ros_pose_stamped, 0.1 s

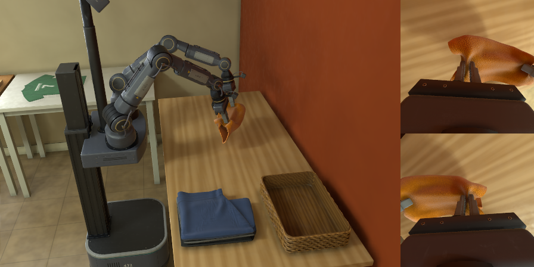R 589 -96 189, 29 6 -96, -38 -91 -17, 8. L 658 75 190, 16 -25 -95, -37 -91 18, 11. Base. Camera 256 -1776 1111, 10 86 -50, 99 -13 -3
right_pose: {position: {x: 0.5891, y: -0.0963, z: 0.1891}, orientation: {x: -0.968, y: 0.203, z: -0.136, w: 0.061}}
right_gripper: {position: 0.0084}
left_pose: {position: {x: 0.6583, y: 0.0750, z: 0.1901}, orientation: {x: 0.972, y: -0.178, z: 0.103, w: 0.110}}
left_gripper: {position: 0.0108}
base: {forward: 0.0000, left: 0.0000, turn_left: 0.000}

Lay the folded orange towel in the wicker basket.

right_pose: {position: {x: 0.6238, y: -0.1039, z: 0.1922}, orientation: {x: -0.980, y: 0.135, z: -0.130, w: 0.071}}
right_gripper: {position: 0.0057}
left_pose: {position: {x: 0.6689, y: 0.0757, z: 0.1932}, orientation: {x: 0.983, y: -0.111, z: 0.110, w: 0.098}}
left_gripper: {position: 0.0061}
base: {forward: 0.0000, left: 0.0001, turn_left: 0.000}
